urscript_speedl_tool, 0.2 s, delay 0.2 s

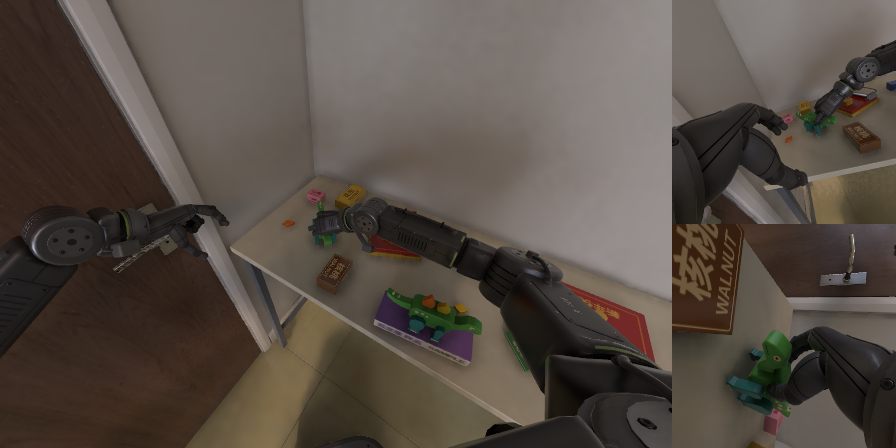R -31 519 511, -11 73 67, -99 0 -17, 34, tips 13 16 104, 20 63 105, 6 63 105, -9 34 48, -18 34 43. L -247 364 334, 45 88 13, -29 28 -91, 63, tips 13 -2 104, 20 -77 106, 6 -77 105, -8 -34 56, -18 -32 50. Base. Camera 586, 0 70 72, 100 0 0

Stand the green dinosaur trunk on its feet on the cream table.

speedl(in_tool([0.000, 0.000, 0.000, 0.00, 0.00, 0.00]), a=5) # right
rq_move(195) # right
set_thumb([0.000, 0.000, 0.000]) # right
set_index([0.000, 0.000, 0.000]) # right
set_middle([0.000, 0.000, 0.000]) # right
set_ring([0.000, 0.000, 0.000]) # right
set_little([0.000, 0.000, 0.000]) # right
speedl(in_tool([0.001, -0.005, 0.000, 0.00, 0.00, 0.00]), a=5) # left
rq_move(57) # left
set_thumb([0.000, 0.000, 0.000]) # left
set_index([0.000, 0.000, 0.000]) # left
set_middle([0.000, 0.000, 0.000]) # left
set_ring([0.000, 0.000, 0.000]) # left
set_little([0.000, 0.000, 0.000]) # left
set_base([0.000, 0.000, 0.00])
